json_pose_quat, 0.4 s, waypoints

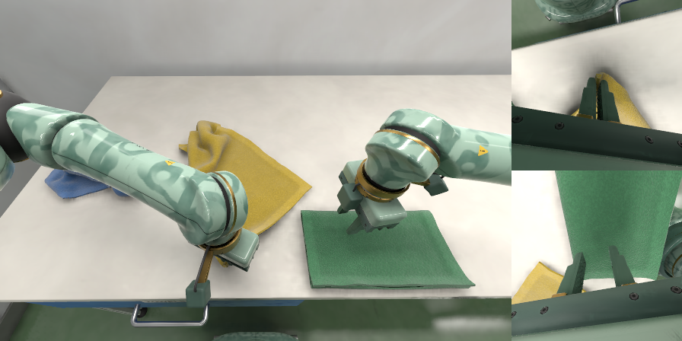R 371 -187 870, 0 1 -100, -99 -17 0, 34. L 307 53 836, 0 -1 -100, 42 91 0, 4. Base. Head 0 52. Camera 182 0 1270, 62 0 -79, 0 -100 0
{"right": {"position": [0.371, -0.187, 0.870], "rotation": [0.004, -0.764, 0.645, 0.002], "gripper": 0.034}, "left": {"position": [0.307, 0.053, 0.836], "rotation": [0.002, 0.215, 0.977, -0.003], "gripper": 0.004}, "base": [0.000, 0.000, 0.000], "head": [-0.001, 0.908]}

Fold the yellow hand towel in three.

{"right": {"position": [0.426, -0.157, 0.863], "rotation": [0.018, -0.847, 0.531, -0.003]}, "left": {"rotation": [0.002, 0.215, 0.977, -0.004], "gripper": 0.000}, "base": [0.000, 0.001, 0.000], "head": [-0.003, 0.908]}
